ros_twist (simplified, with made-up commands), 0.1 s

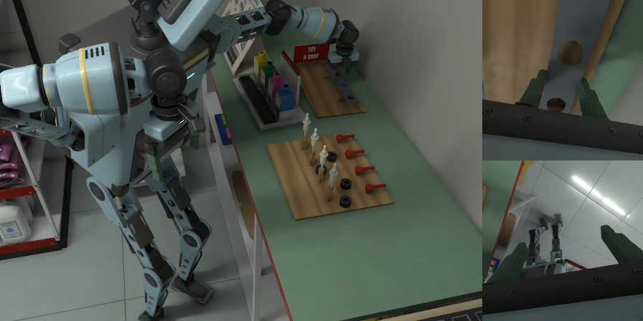R 357 -244 429, 0 0 -100, 0 -100 0, 110. L 297 801 55, -1 0 -100, 71 70 -1, 47. Base. Camera 888 -787 1091, -42 62 -67, 83 56 0

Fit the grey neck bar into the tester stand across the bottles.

right_twist: {linear: {x: 0.000, y: 0.000, z: 0.000}, angular: {x: 0.00, y: 0.00, z: 0.00}}
right_gripper: {position: 0.110}
left_twist: {linear: {x: -0.081, y: -0.094, z: 0.188}, angular: {x: 0.00, y: 0.00, z: 0.00}}
left_gripper: {position: 0.037}
cmd_vel: {linear: {x: 0.000, y: 0.000}, angular: {z: 0.00}}
